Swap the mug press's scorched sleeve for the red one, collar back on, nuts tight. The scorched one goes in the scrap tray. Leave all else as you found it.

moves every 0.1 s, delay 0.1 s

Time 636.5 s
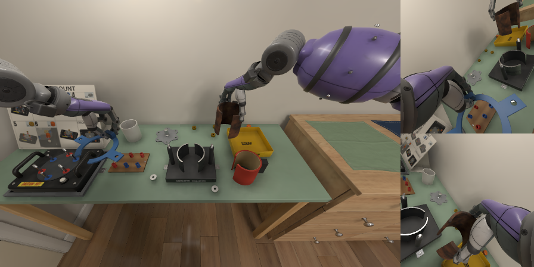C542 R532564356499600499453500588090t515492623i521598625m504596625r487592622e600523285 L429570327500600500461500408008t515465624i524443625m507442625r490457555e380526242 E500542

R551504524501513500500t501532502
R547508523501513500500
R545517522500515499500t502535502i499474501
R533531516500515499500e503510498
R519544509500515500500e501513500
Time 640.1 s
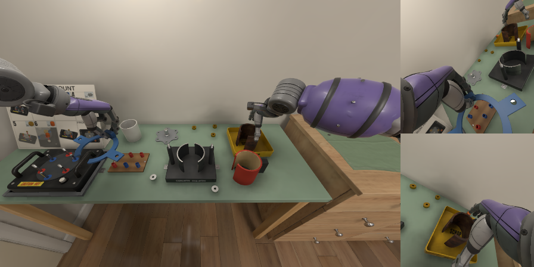C542 R553588353499600501518499598096t515480619i521613620m504614621r487614618e608532279 L429569327500600500461500408008t516465624i524442625m506442625r490457555e380526242 E500542

R483500449499517500500e502498498
R483501450499518500500e496500504
R486506456499517500500e493505507
R489511466499515500500e491506509
R493512479499510500500
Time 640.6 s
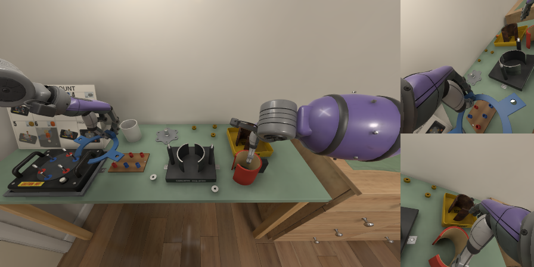C542 R546590329499600502547499588096t515480619i521613620m504614621r487614618e606533281 L429569327500600500461500408008t516465624i524442625m506442625r490457555e380526242 E500542

hold
R499502498499501500500
hold
hold
hold
R499512500499500499500
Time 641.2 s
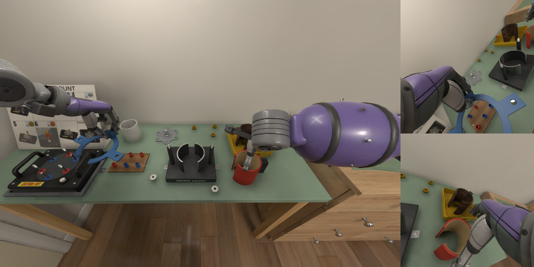C542 R546592327499600501551500586096t515480619i521613620m504614621r487614618e605534282 L429569327499600500461500408008t516465624i524442625m506442625r490457555e380526242 E500542

R499524500t500503502i500496502m500496502r500497502
R499528500t500509505i500491505m500491504r500491504
R500524500t500512505i500488505m500487504r500487504
R500513499t500512503i500487503m500488502r500488502 Lt501483494m499507498
R500505499t500511502i500491502m500489501r500489500
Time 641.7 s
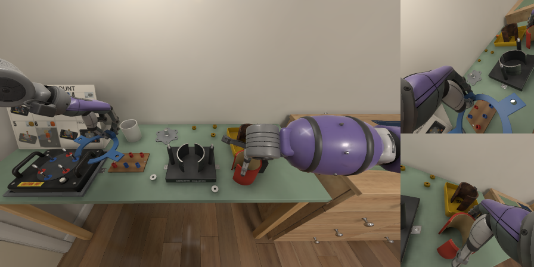C542 R545602327500600500551500586096t515488623i521606624m504604625r487604622e603540283 L429569327499600500461500408008t516465624i524442625m506442625r490457555e380526242 E500542

Rt500509502i500494501m500499500r500497500
Rt501531504i499484504m500494501
Rt502555498i499471504m500488500
Rt503561495i499464504m500484500
Rt504563492i499459502m501478498r500499500
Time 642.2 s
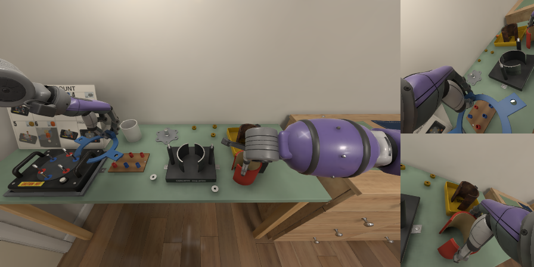C542 R545602327500600500551500586092t515496625i521605624m504600626r487599622e604540283 L429569327500600500461500408008t515465624i524443625m505442626r490457555e380526242 E500542

Ri499455501m501476498r500495500
Rt503560492
Ri499458501
R500501500
R500492499499499500500
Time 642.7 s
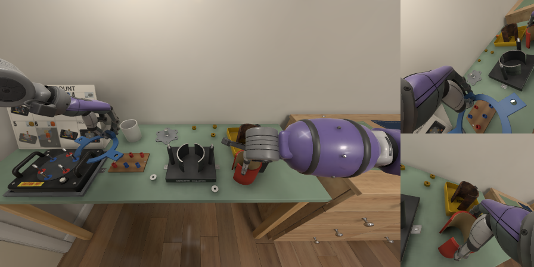C542 R545602327500600500551500586090t515496625i522602625m504600626r487595622e604540283 L429569327499600500461500408008t515465624i524443625m505442626r490457555e380526242 E500542

R500480499499497500500e503487499
R499466501500491500500e507481495
R498459500500484500500e512479489
R498457500500481500500e512478487
R498458500500481500500e511479487
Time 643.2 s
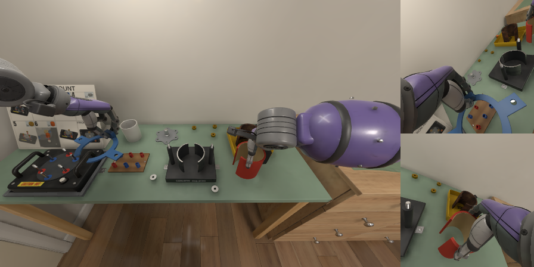C542 R545586326500600499532501595089t515497625i522602625m504600626r487595622e608531279 L429569327500600500461500408008t515465624i524443625m505442626r490457555e380526242 E500542

R498459501500481500500e511481486
R497458501501480500500
R494462501501481500500
R490468502500481500500
R483476504500481500500
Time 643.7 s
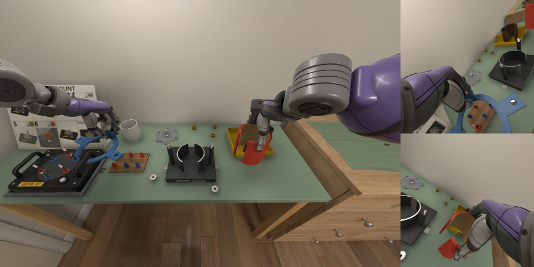C542 R542566327500600500497500600090t515497625i522602625m504600626r487595622e613523273 L429569327499600500461500408008t515465624i524443625m505442626r490457555e380526242 E500542

R475482505500481500500t504560492i497458500r501499500
R468491506500481499500
R462496507500481500500e482494520
R460499507500481500500m501475498r501490501
R461499507500481500500
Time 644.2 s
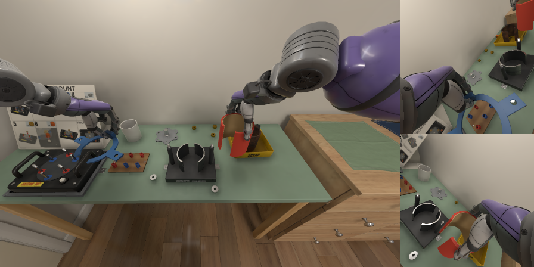C542 R524561330501600500462501592089t516497625i521602624m503600626r487594622e604520282 L429569327499600500461500408008t515465624i524443625m505442626r490457555e380526242 E500542

R461500508501481500500
R460500508501481501500
R460500507500481501500
R461499507500481500500t500560493r501493500e473499518
R462500507500481500500e472500517
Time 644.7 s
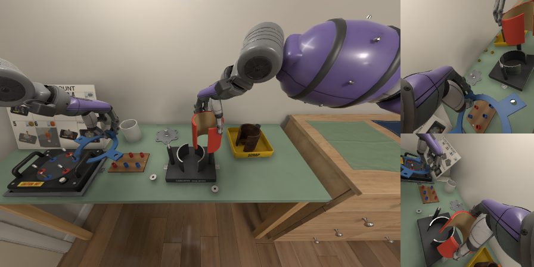C542 R503561333501600500432501573090t517496625i521602624m503599626r487592622e590521292 L429569327499600500461500408008t515465624i524443625m505442626r490457555e380526242 E500542

R465504507501481501500e474505515
R475516505501481501500m502477498r501495500e483512510
R488525502501483500500
R496529500500488500500t500561493
R499526500
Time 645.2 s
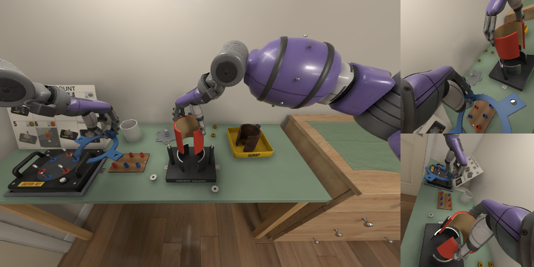C542 R491571335501600500412501548089t516496625i521601625m504599626r487592622e582528297 L429570327499600500461500408008t515465624i524443625m505442626r490457555e380526242 E500542

R500515500
R501504500501500500500
R501500500
hold
hold
R500503499500500501500
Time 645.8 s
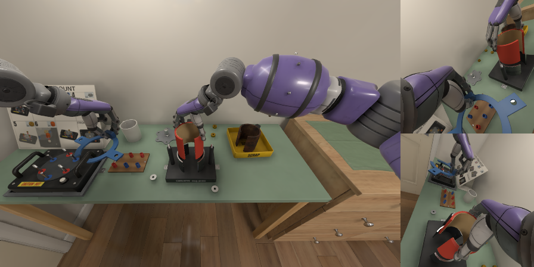C542 R491575335501600501412500547090t515495625i521601625m504599626r487592622e582530297 L429569327499600500461500408008t515465624i524443625m505442626r490457555e380526242 E500542

R501506498
R501508498
R500508499501499500500
R500508500 Li499509497m500508496
R500508500
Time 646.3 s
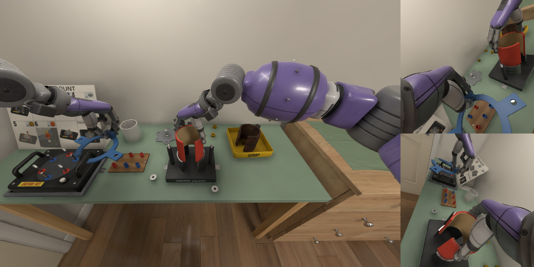C542 R492579335500600501412499547090t515495625i521601625m504599626r487592622e583533296 L429569327500600500461500408008t515465624i524443625m505442626r490457555e380526242 E500542

R500505500
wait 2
Rt502560493r500494500
R500500500
R500510500
R500521500r501497500
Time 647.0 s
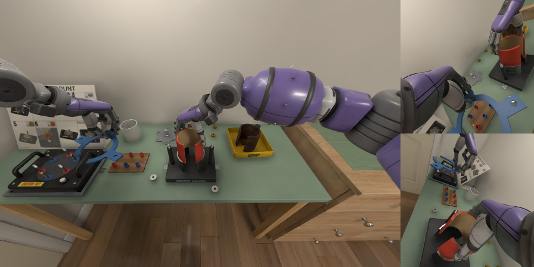C542 R492581335500600501412499547090t515495625i521601625m504599626r487592622e583535296 L429569327500600500461500408008t515466624i525443625m506442625r490457555e380526242 E500542

R500526499e501511499
R500526500t501546498i499469502m501482499r500498500e500510499
R500522500t500515502i499490502m500494500r500499500e500509499
R500515500t500499500i500501500m500501500r499500500
R501507500t500499500r500501500
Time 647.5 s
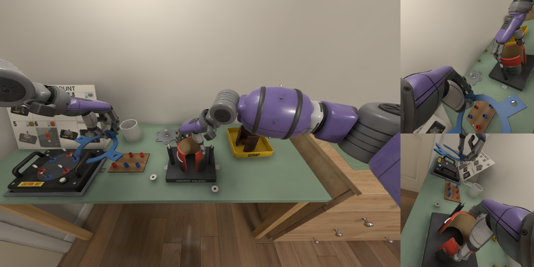C542 R491594335500600501411499547091t515494624i521602625m504599626r487593622e582540296 L429569327499600500461500408008t515466624i525443625m506442625r490457555e380526242 E500542

Rt500499500i500501500m500502500r500502500
Ri500501500m500502500r500503500
Rt500497499i500504499m500506499r500508500
Rt500490495i499510496m500512496r500518497
Rt500486493i499511495r501518496
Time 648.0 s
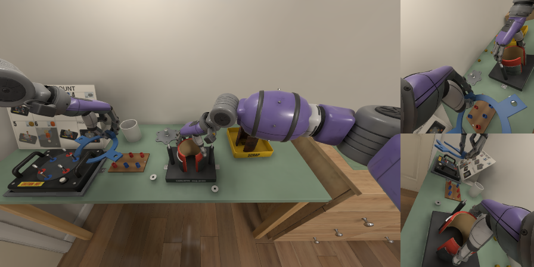C542 R492595335500600501411499547096t515488623i521609623m504607625r487602622e583540296 L429569327500600500461500408008t515466624i525443625m506442625r490457555e380526242 E500542

Rt500491495i500506496m500507496r501512496
Rt500497498i500501499
R500498500t502501500i500498500
R500491500t502501501
R500481500t500501500
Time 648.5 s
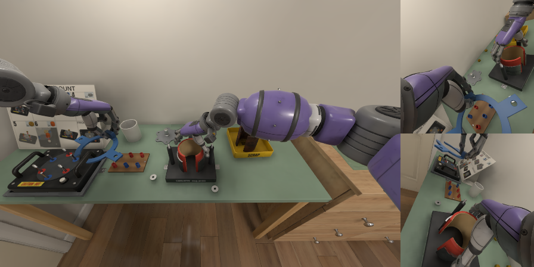C542 R492593335500600501412499547096t516480618i521613620m504614621r488614618e583539296 L429569327500600500461500408008t515466624i525443625m506442625r490457555e380526242 E500542

R500470499t499500500
R505465497500501500500 L503500501
R521476491 L514501504500497500500
R537488485499502500500e536492480 L527502507499494500500
R546498481499502500500e541496474 L540503511499492500500
